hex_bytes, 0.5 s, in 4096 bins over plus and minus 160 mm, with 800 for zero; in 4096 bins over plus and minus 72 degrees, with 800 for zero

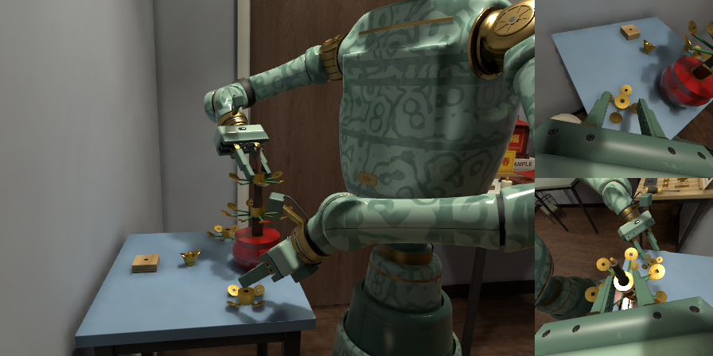R -17 176 790, 42 64 -64, -84 0 -54, 30. L -15 323 623, -65 64 41, 53 1 85, 45. Base. Camera 383, 0 23 97, 100 -2 0

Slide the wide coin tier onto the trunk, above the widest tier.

6E37F98ED8067FE805C4280080080080080080096A800800800
